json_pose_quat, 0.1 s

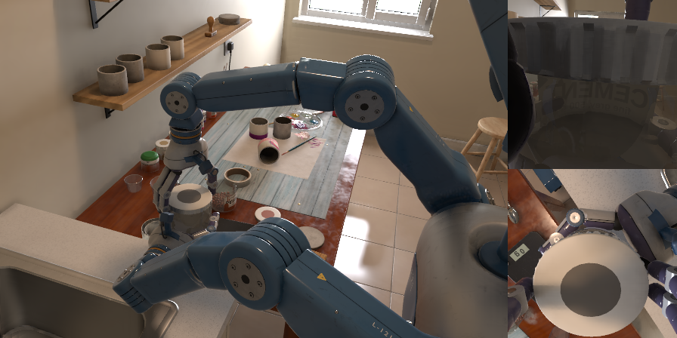R 629 -136 288, 0 0 -100, 51 86 0, 102, tips 0 -60 146, 12 59 147, -12 59 147. L 631 -167 229, 0 -100 0, -100 0 0, 66, tips 0 49 144, 12 -34 146, -12 -35 146. Camera 293 522 832, 24 -81 -53, -95 -32 5
{"right": {"position": [0.629, -0.136, 0.288], "rotation": [0.001, -0.267, -0.964, 0.001], "gripper": 0.102, "thumb": [0.000, -0.060, 0.146], "index": [0.012, 0.059, 0.147], "middle": [-0.012, 0.059, 0.147]}, "left": {"position": [0.631, -0.167, 0.229], "rotation": [0.500, 0.499, -0.500, 0.502], "gripper": 0.066, "thumb": [0.000, 0.049, 0.144], "index": [0.012, -0.034, 0.146], "middle": [-0.012, -0.035, 0.146]}}

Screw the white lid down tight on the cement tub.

{"right": {"position": [0.628, -0.136, 0.289], "rotation": [-0.003, -0.267, -0.964, -0.006], "gripper": 0.079, "thumb": [0.000, -0.048, 0.146], "index": [0.012, 0.046, 0.147], "middle": [-0.012, 0.047, 0.147]}, "left": {"position": [0.630, -0.167, 0.230], "rotation": [0.499, 0.499, -0.501, 0.501], "gripper": 0.051, "thumb": [0.000, 0.024, 0.143], "index": [0.012, -0.013, 0.141], "middle": [-0.012, -0.013, 0.142]}}
